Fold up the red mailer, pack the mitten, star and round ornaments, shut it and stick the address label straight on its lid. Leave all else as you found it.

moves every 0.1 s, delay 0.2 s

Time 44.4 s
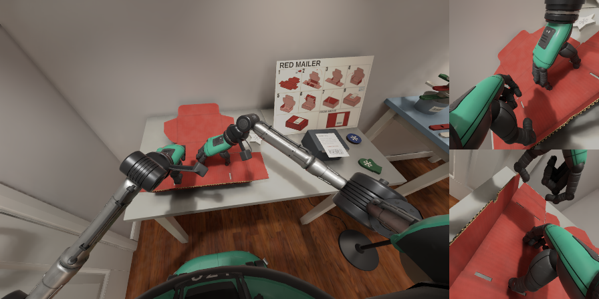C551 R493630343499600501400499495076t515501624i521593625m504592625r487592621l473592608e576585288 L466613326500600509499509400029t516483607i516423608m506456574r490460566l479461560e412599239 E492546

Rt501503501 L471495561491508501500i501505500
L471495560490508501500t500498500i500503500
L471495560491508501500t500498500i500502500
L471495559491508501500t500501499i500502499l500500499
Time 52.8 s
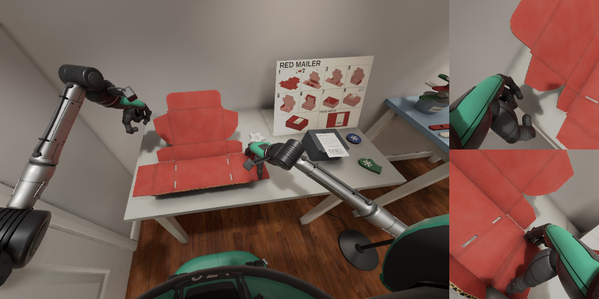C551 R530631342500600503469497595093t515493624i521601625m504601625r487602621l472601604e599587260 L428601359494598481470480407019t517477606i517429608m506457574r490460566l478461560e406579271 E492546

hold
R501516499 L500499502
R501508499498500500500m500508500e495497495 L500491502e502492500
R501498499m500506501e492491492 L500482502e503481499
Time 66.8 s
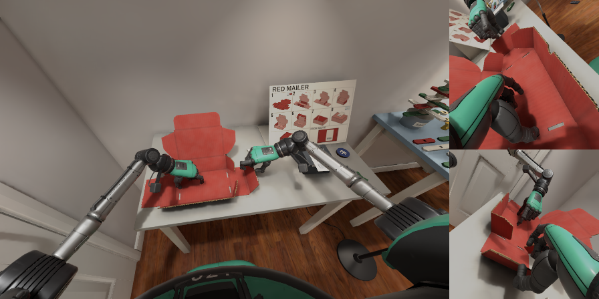C548 R526636349463593499407463494022t516524603i516577608m506544575r490540566l479539560e592585279 L466648340500600501403500477047t516496623i515409624m506457574r490460566l478461560e414595260 E492546

R517501505500500496500t500494502e509492501 Li500505500
R531508507500500490500t500494502 Li500506500
R532516508500500487500t501495501
R523521506500500488500t500497501 Lt499490500
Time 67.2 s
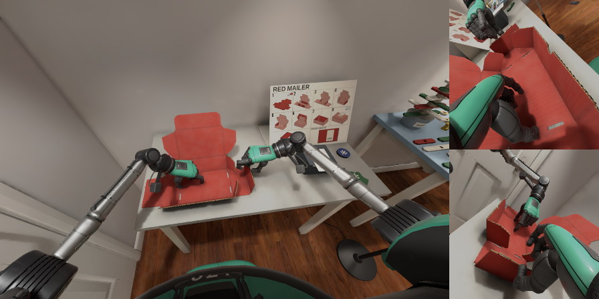C548 R524635348460592498408460494024t516521605i516577608m506544575r490540566l479539560e592586278 L466648340500600501403500477047t516495623i515409624m506457574r490460566l478461560e414595259 E492546

R511523504501500491500 Li500507501
R504518502501500494500
R501509502
hold
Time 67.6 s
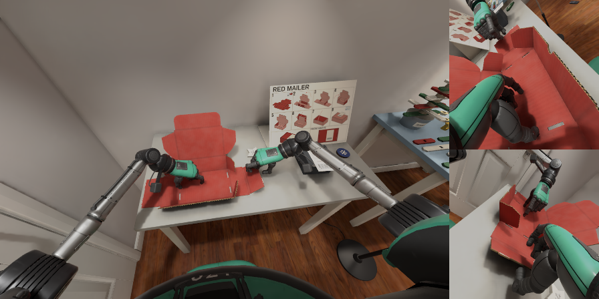C548 R535643350475597499403475494029t516517607i516577608m506544575r490540566l479539560e594583279 L466648340499600501403500477047t516495623i515409623m506457574r490460566l478461560e414595259 E492546

Lt499489500i500508501
hold
R497507502499500504500 Li501508501
R493515501499501510500 L498517499
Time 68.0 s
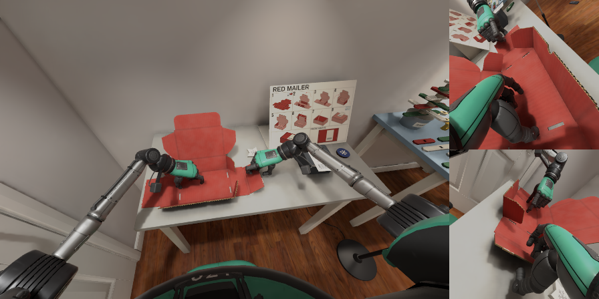C548 R535645350477597499403477494029t516516607i516577608m506544575r490540566l479539560e594583280 L466648340500600501403500477047t516496623i515409624m506457574r490460566l478461560e414595259 E492546

R487515499499501511500 Li501509500
R480508499499500508500
R476499499499500506500
R476495498499500506500 L498517498i500509501
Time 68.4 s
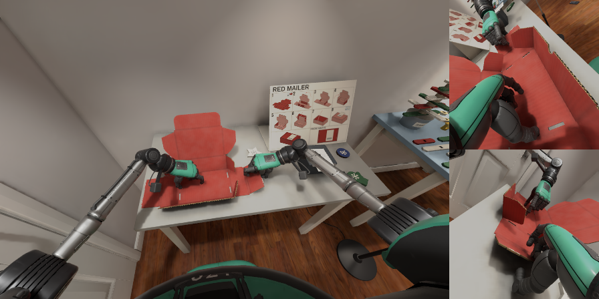C548 R531649349466594499406466495029t516516607i516577608m506544575r490540566l479539560e590586279 L466648340500600501403500477047t516496623i515410624m506457574r490460566l478461560e414595259 E492546

R479491498499500507500 Li500510501
R482487499499500507500
R483484499499500505500
R483483500
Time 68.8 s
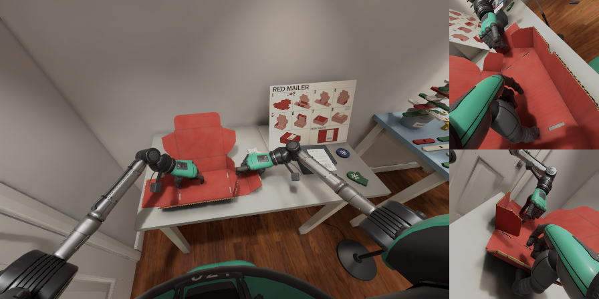C548 R522646348458591498409458495029t516516607i516577608m506544575r490540566l479539560e587589279 L466648340499600501403500477048t516496623i515410624m506457574r490460566l478461560e414595259 E492546

R479488499500500499500e501498502 Li500510501
R473496498500500496500t500504499e498499504
R467498496500499490500
R466495496501499482500t500505499l500499500
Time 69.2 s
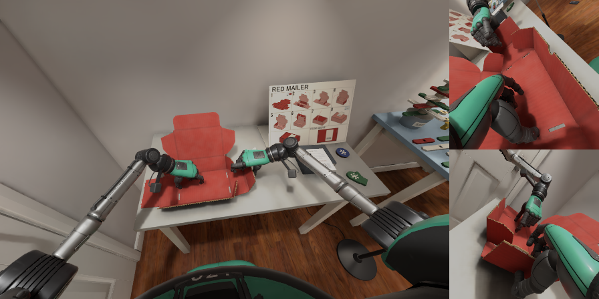C548 R516639347457590498410457495033t516512608i516577608m506544575r490540566l479540560e587589278 L466648340500600501403500477046t515496623i515413624m506457574r490460566l478461560e413595259 E492546

R468492497502500478500t500504499 Li501507501
R469496497502501477500 Lt499489500i501507501
R469501498501501481500
R471505499501501484500 Li501507500
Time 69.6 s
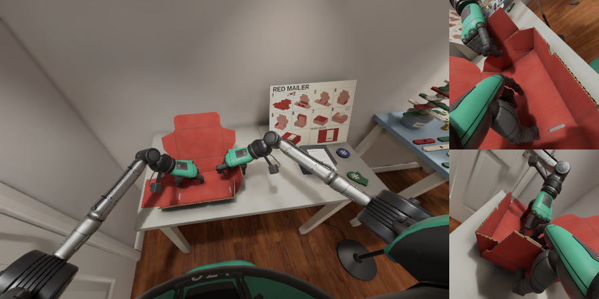C548 R505637345481598499402481493029t516516607i516577608m506544575r490540566l479540560e586586283 L466648340500600501403500477045t515495623i515412624m506457574r490460566l478461560e414595259 E492546

R476506500501501490500
R483505500500501496500l500498500
R500501503499501504500 Li501506501
R520496506498501510500t501504498 Li501506501
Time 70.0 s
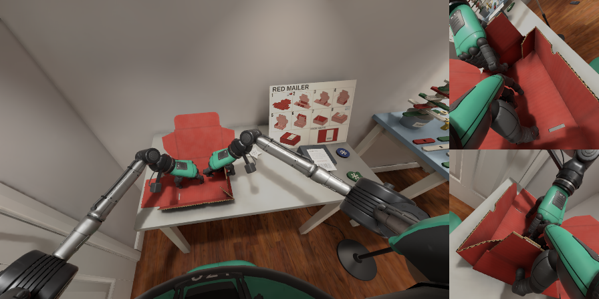C548 R496639344500600501400500493030t516516607i516577608m506544575r490540566l479540560e578585291 L466648340500600501403500477045t515495623i515412624m506457574r490460566l478461560e414595259 E492546

R534498508497502517500l500497499
R538505509497501521500
R538501509498502517500
R536490509498502509500t500501499
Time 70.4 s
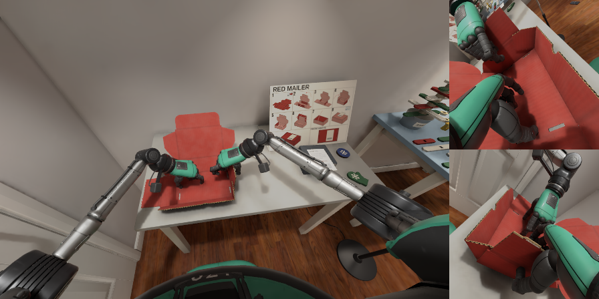C548 R504637345484599499402484493027t517518606i516577608m506544575r490540566l479540560e584585287 L466648340500600501403500477044t515493623i515411624m506457574r490460566l478461560e414595259 E492546

R529473508499502502500t499500500
R521462505500502498500t499499500 Lt499491500
R514460501500501497500t499497501l500501500e520482501
R512460502499500497500e517481503
